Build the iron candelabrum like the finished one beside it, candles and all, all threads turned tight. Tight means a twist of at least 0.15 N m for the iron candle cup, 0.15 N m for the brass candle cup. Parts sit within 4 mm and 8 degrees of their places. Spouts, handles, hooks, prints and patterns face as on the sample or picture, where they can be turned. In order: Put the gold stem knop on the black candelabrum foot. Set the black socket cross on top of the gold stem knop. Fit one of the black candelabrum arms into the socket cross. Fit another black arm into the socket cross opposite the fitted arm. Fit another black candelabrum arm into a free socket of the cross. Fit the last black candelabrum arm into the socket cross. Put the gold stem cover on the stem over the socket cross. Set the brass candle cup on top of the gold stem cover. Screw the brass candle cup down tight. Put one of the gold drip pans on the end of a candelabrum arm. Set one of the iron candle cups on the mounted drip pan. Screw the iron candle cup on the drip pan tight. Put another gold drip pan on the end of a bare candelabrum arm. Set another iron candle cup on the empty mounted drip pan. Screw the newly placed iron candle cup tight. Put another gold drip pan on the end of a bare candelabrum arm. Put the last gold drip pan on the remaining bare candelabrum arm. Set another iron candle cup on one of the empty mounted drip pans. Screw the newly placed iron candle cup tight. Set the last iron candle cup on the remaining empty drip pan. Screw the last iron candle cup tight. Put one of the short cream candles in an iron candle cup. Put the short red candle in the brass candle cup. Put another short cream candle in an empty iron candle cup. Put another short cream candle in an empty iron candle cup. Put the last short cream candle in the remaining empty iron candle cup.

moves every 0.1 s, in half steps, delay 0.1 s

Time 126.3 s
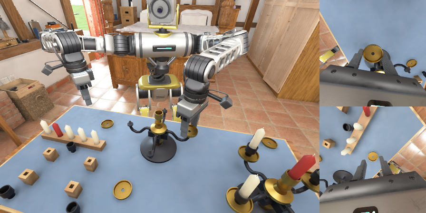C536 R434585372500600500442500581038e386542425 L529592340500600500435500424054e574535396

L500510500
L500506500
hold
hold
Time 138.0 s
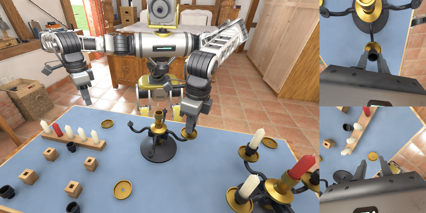C536 R434585372500600500442500581038e386542425 L530589339501600500552499585026e571526398

L501500501501612501500e506506497
L503500503500612500500
L503500503501610499500
L504500501501610499500
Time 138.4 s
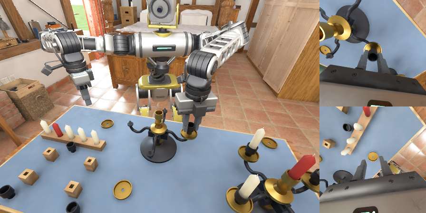C536 R433585372500600500442500581038e386542425 L530589339500600499600500506026e572528398

L506500503501612499500
L506500503501612499500
L507500501501610499500
L507500501501610499500
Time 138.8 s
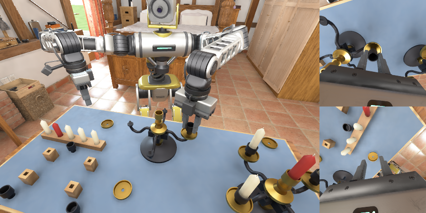C536 R433585372500600500442500581038e386542425 L529589339500600499570500429026e573531397

L507500501501610499500
L508500500501610499500
L508500500500610497500e499500499
L510500498500610497500
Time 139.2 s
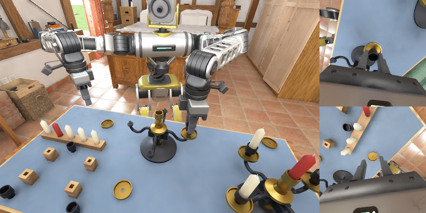C536 R433585372500600500442500581038e386542425 L529589340499600500493500400026e574534397

L510500498500612497500
L508498497500610497500
L508498497500610497500
L507498496499610499500
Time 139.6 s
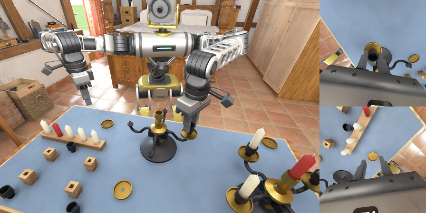C536 R433585372500600500442500581038e386542425 L530589340500600500420500440026e575535396

L507498496499610499500
L507498496499602499500
L505498494499564499500
hold
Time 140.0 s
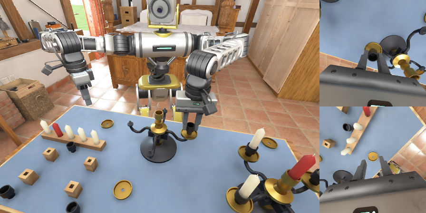C536 R434585372500600500442500581038e386542425 L530589340500600500401500513026e575537396

L505498494499502499500
hold
L500500500500500500500
hold
hold
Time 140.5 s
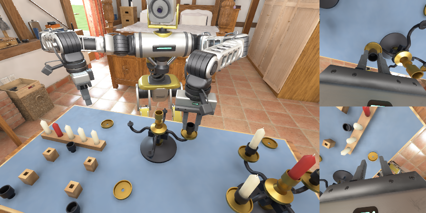C536 R434585372500600500442500581038e386542425 L530589340500600500402500518026e575537396

hold
L503500497499448499510
L504500496499398499500
L500500497500384500500
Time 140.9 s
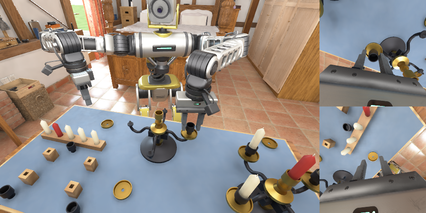C536 R434585372500600500442500581038e386542425 L530589340501600500400501502036e575537396

L499500499500384500500
L499500499500384500500
L497500500500384500500
L499500501500384500500
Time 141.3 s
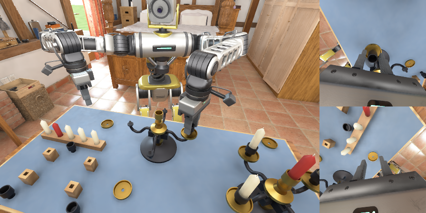C536 R434585372500600500442500581038e386542425 L530589339501600500445501417036e574536396

L500500500499384499500e499486504
L500500500499384499500
L499500501499384501500
L500502500499384501500
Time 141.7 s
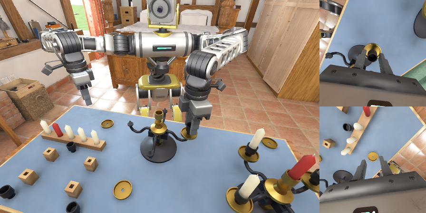C536 R434585372500600500442500581038e386542425 L530589340501600500530500405036e574533397

L501500499500382500500
L500498500500382500500
L500500500499384499500
L500500500499384499500e493484504
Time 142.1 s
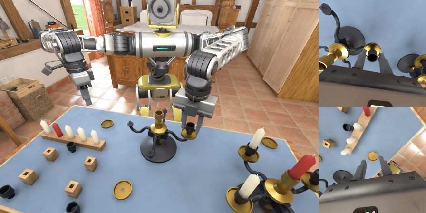C536 R434585372500600500442500581038e386542425 L530589339500600500593500464036e573532397

L500500500500384500500
L500498500500384500500
L500500500500384500500
L500500500500384500500
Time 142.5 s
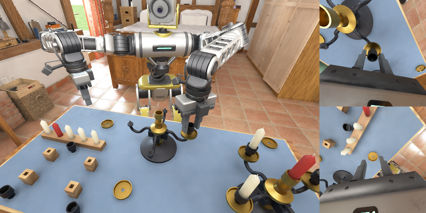C536 R434585372500600500442500581038e386542425 L530589339501600500587499550036e572529398

L500500500500384500500
L500500500499382499500
L500500500499382499500
L500500500500384500500e489482506
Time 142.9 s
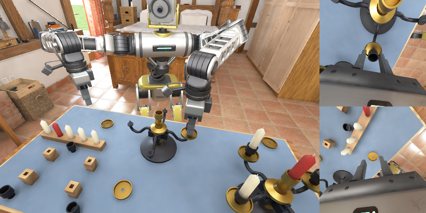C536 R434585372500600500442500581038e386542425 L530589339501600500515500599036e571527398

L500500500500400500463
L500500500500482500500
L500500500500572500500
L501500499500610500500
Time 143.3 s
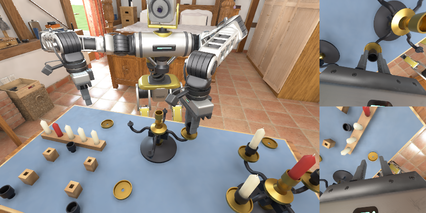C536 R434585372500600500442500581038e386541425 L530589340501600500478500598026e569525399

L500500500500616500500
L500500500501616501500
L500500500501618501500
L500500500501618501500
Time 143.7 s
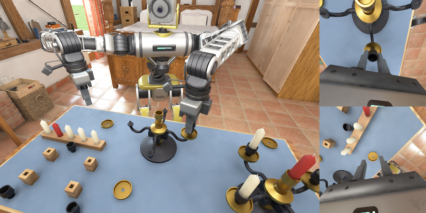C536 R434585372500600500442500581038e386542425 L530589339501600500562500578026e571527398

L500500500503616500500
L501500501501616499500
L501500501500616500500
L501500501501616499500
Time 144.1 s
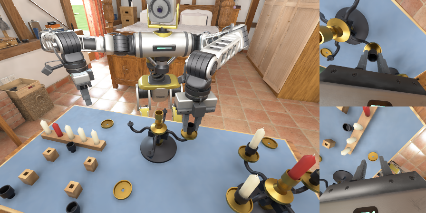C536 R434585372500600500442500581038e386542425 L530589339500600500599500512026e573530397

L501500501501616499500
L503500500501616499500e500504500
L503500500501618499500
L503500500501618499500
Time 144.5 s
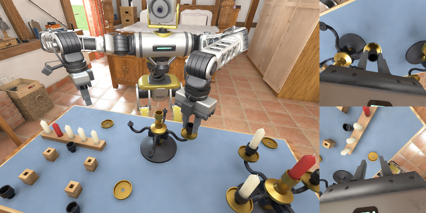C536 R434585372500600500442500581038e386542425 L530589339500600500563500423026e574532397

L503500500501616499500
L503498500501616499500
L503498500501616499500
L504498498500616500500
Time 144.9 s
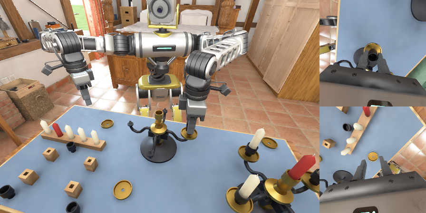C536 R434585372500600500442500581038e386542425 L530589340501600500479500402026e574535396

L504498498501616499500
L504498498501616499500
L503498497501616499500
L503498497501616499500
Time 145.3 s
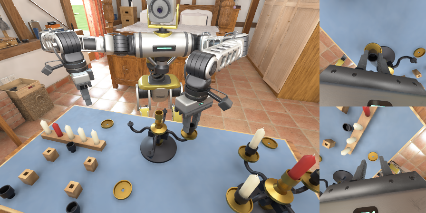C536 R434585372500600500442500581038e386542425 L530589340500600500411500455026e575537396

L503498497500608500500
L503498497500568500500e499494501
hold
hold
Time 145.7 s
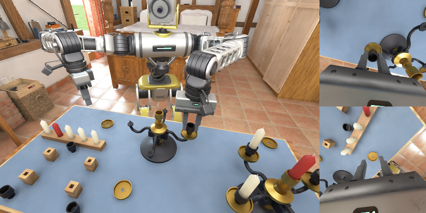C536 R434585372500600500442500581038e386542425 L530589340500600500401500516026e575537396

hold
L500500500500500500500
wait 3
L501500499500450500510
L501498499500400500500
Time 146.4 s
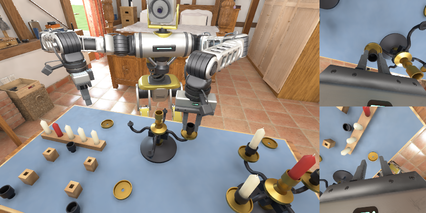C536 R434585372500600500442500581038e386542425 L530589340500600500401500512026e575537396

L501498499500384500500
L500500500500384500500
L500502500500384500500
L499502501499382499500
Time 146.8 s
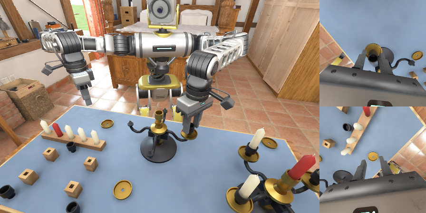C536 R434585372500600500442500581038e386542425 L530589339500600500427500431036e575536396

L499500501499382499500
L500500500500384500500
L501500499500384500500e494486503
L500500500500384500500
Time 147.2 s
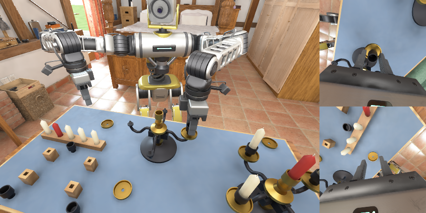C536 R434585372500600500442500581038e386542425 L530589340501600500508500400036e574535396

L497500500497384500500
L500500500499384499500
L500500500500384500500
L500500500499382501500
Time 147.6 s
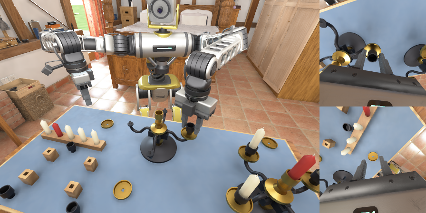C536 R434585372500600500442500581038e386542425 L530589340501600500583499444036e573532397

L500500500500382500500
L501498499500384500500
L500500500499384499500e493484504
L499500501499384499500
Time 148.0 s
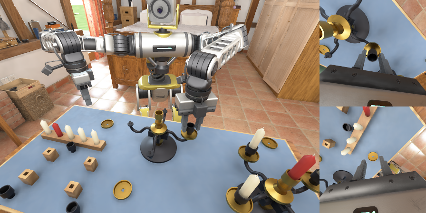C536 R434585372500600500442500581038e386542425 L530589339500600500596500530036e573530397

L500500500500384500500
L500500500500384500500
L500500500500384500500
L500500500499384499500
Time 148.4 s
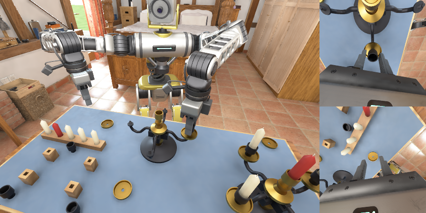C536 R434585372500600500442500581038e386542425 L530589339501600500537499593036e571528398

L500500500499382499500
L500500500500400500464
L500500500500484500500e497494503
L500500500500570500500
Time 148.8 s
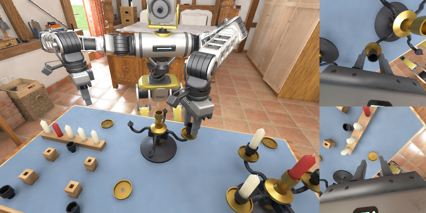C536 R434585372500600500442500581038e386542425 L530589340501600501465500594026e569525399

L501500499500608500500
L500500500501616501500
L500500500501618501500
L500500500500618500500
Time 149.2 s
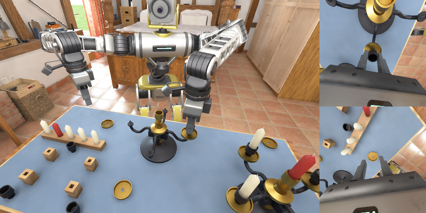C536 R434585372500600500442500581038e386542425 L530589339501600500543500590026e571527398

L500500500500616500500
L501500501501616499500
L501498501501616499500
L501498501503616500500
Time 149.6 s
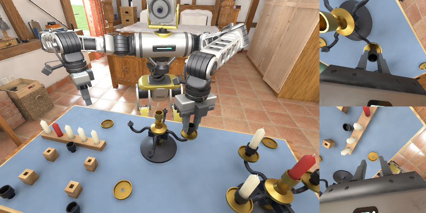C536 R434585372500600500442500581038e386542425 L530589339501600500597500523026e573530398

L501498501503618500500e499506499
L501498501500618500500
L503498500500616500500
L503498500501616499500
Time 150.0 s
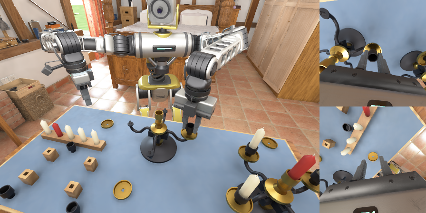C536 R433585372500600500442500581038e386542425 L530589339500600500585500447026e573532397

L503498500500616500500
L503498500500616500500
L503498500500616500500
L503498500501616499500
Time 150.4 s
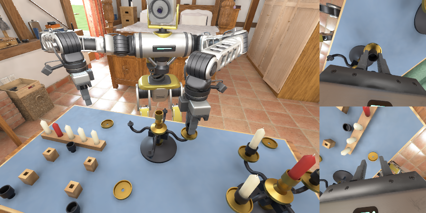C536 R434585372500600500442500581038e386542425 L530589339500600500512500401026e574534397

L503498500501616499500
L503498500500616500500
L503498500500616500500e503500500
L503498500501616499500
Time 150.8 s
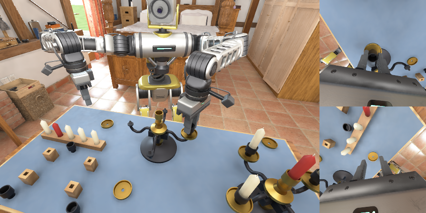C536 R434585372500600500442500581038e386542425 L530589339500600500423500436026e575536396

L503498500501618499500
L503498500501610499500
L503498500501566499500
L503498500501522499500
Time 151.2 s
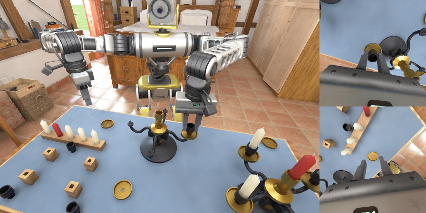C536 R434585372500600500442500581038e386542425 L530589339500600500401500513026e575537396

hold
hold
L503498500501450499510
L503498500501400499500
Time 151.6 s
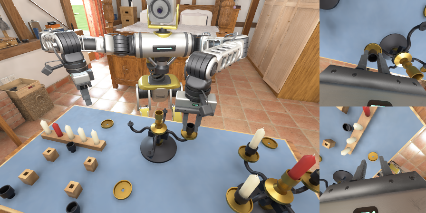C536 R434585372500600500442500581038e386542425 L530589339500600500401500512026e575538396

L503498500499382499500
L499500501499382499500
L497500500500384500500e494486503
L497502500500384500500
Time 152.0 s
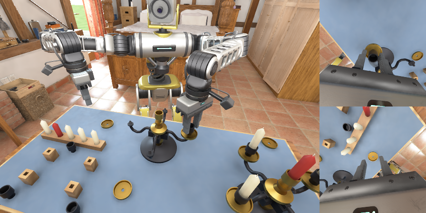C536 R434585372500600500442500581038e386542425 L530589340501600500428501431036e575537396

L500500500500384500500
L500500500500384500500
L500500500499382501500
L500500500497382500500
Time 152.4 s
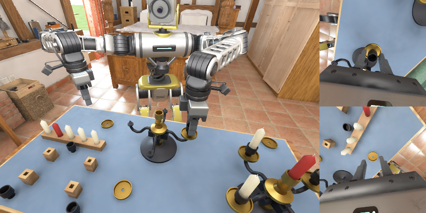C536 R434585372500600500442500581038e386542425 L530589339501600501508500400036e574534396

L501500501499384499500
L500500500500384500500
L499500499500384500500
L500500500500384500500e493484504
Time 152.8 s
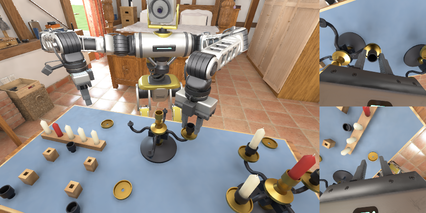C536 R434585372500600500442500581038e386542425 L530589339501600500583499444036e574533397

L500500500500384500500
L500500500500384500500
L500500500499384499500
L499500501499384499500
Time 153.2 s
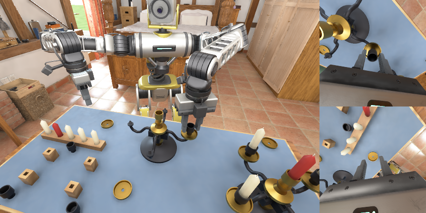C536 R434585372500600500442500581038e386542425 L530589339500600500596499529036e572530397

L500500500500382500500
L500500500500382500500
L500500500499384499500
L500500500499384499500
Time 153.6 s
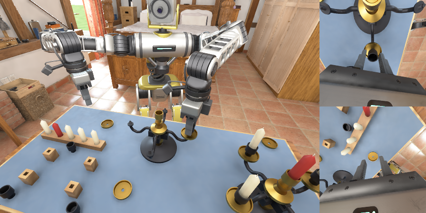C536 R434585372500600500442500581038e386542425 L530589339501600500537499593036e571528398

L500498500500384500500
L500500500499400501464e492482506
L500500500500482500500
L500500500500570500500
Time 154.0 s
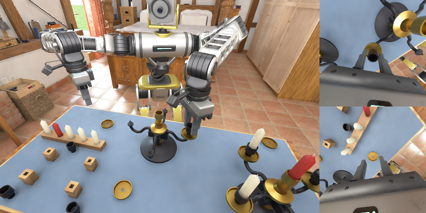C536 R434585372500600500442500581038e386542425 L530589340501600500465500593026e569525399

L500500500500610500500
L500498500500618500500
L500498500501618501500
L500498500503616500500
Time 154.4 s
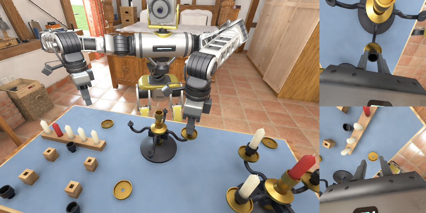C536 R434585372500600500442500581038e386542425 L530590339501600500543500590026e571527398

L500498500501616499500
L501498501500616500500
L501498501501616499500
L501498501501616499500
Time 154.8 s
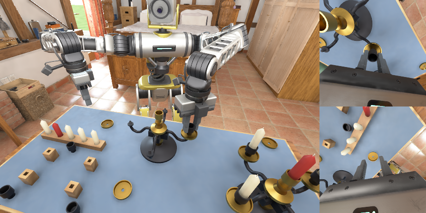C536 R434585372500600500442500581038e386542425 L530590339500600500597500523026e573530398

L501498501501616499500
L501498501501618499500
L501498501501618499500e500504500
L503498500501616499500
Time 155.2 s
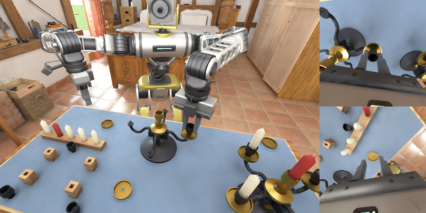C536 R434585372500600500442500581038e386542425 L530590339500600500579500438026e574533397

L503498500501616499500
L503498500501616499500
L503498500501616499500
L503498500501616499500
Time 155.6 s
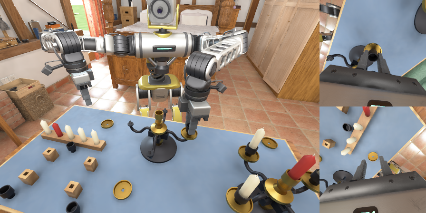C536 R434585372500600500442500581038e386542425 L530590339500600500501500400026e574534397

L503498500501616499500
L503498500501618499500
L500498500500620500500
L500498503503620500500e497498500
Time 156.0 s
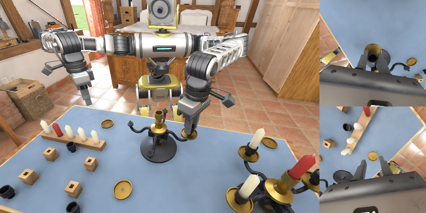C536 R434585372500600500442500581038e386542425 L530589339500600500423500436027e575536396

L501500501501618499500
L501500501501610499500
L501500501501568499500
L501500501501526499500
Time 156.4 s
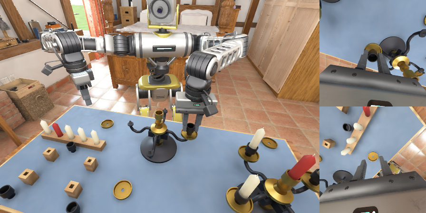C536 R434585372500600500442500581038e386542425 L530589339500600500401500511027e575537396

hold
L503500500500502500500
hold
L503500500499506499500
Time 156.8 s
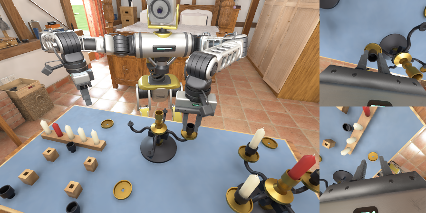C536 R434585372500600500442500581038e386542425 L530589339500600500401500517026e574537396

L503500500500530500500
L503500500500550500500
L503500500501536499500
hold
